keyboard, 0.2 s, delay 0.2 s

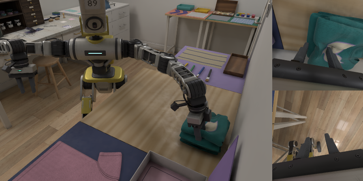R -509 528 780, 4 98 -17, -100 3 -7, 40. L 260 575 558, 26 96 -6, 50 -8 86, 50. Base. Camera 660, 0 56 83, 100 -1 0

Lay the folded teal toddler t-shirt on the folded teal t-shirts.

L> s1
